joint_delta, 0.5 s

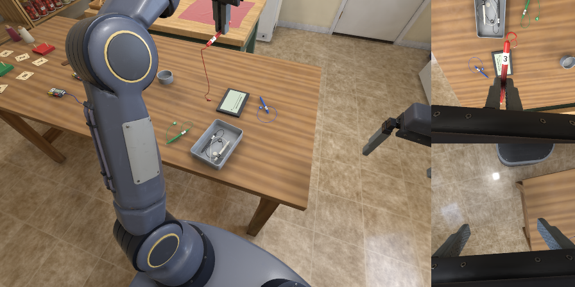R joints -11 8 7 89 -20 90 19, 403 -208 262, 0 0 -100, 0 100 0, 110. L joints -14 26 -2 42 -23 106 -5, 522 260 380, 15 2 -99, 13 99 4, 8. Torso joints 420. Camera 37 33 623, 52 26 -81, 45 -89 0

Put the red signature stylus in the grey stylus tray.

L450447507617526543609493
